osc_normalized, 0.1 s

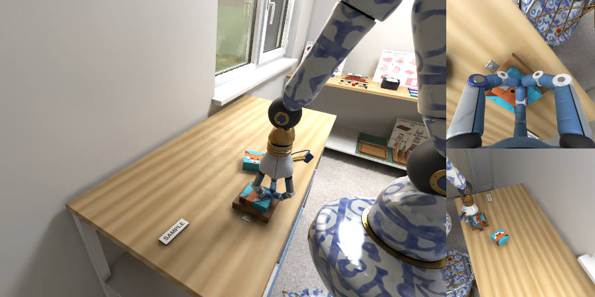R 350 -25 41, -4 -4 -100, -24 97 -3, 7, tips 0 -12 132, 10 5 133, -10 6 133. Base. Camera 247 479 489, 40 -75 -52, -87 -50 5

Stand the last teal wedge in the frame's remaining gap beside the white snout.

[0.000, 0.000, 0.000, 0.000, 0.000, 0.000, 0.92, 0.000, 0.000, 0.000, 0.012, 0.002, 0.006, -0.007, -0.002, 0.006, 0.000, 0.000, 0.000]
